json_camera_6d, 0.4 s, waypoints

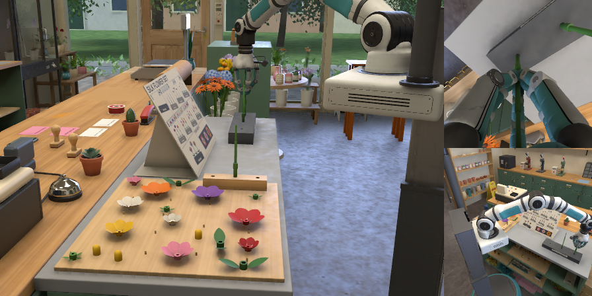R 94 -232 1969, 0 96 27, -100 -2 8, 3, tips 0 -9 147, 8 -3 148, 6 7 150, -6 8 147, -9 -3 148. Base. Camera 484, 1 -96 -29
{"arm": {"position": [0.094, -0.232, 1.969], "rotation": [-0.087, 0.264, -0.960, -0.996, -0.021, 0.085], "gripper": 0.003, "thumb": [0.000, -0.009, 0.147], "index": [0.008, -0.003, 0.148], "middle": [0.006, 0.007, 0.150], "ring": [-0.006, 0.008, 0.147], "little": [-0.009, -0.003, 0.148]}, "base": [0.000, 0.000, 0.000]}

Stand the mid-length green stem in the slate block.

{"arm": {"position": [0.094, -0.214, 1.975], "rotation": [-0.087, 0.264, -0.961, -0.996, -0.021, 0.085], "gripper": 0.000, "thumb": [0.000, -0.002, 0.143], "index": [-0.007, 0.002, 0.139], "middle": [0.000, -0.006, 0.142], "ring": [-0.001, 0.002, 0.142], "little": [0.001, -0.001, 0.143]}, "base": [0.000, 0.000, 0.000]}
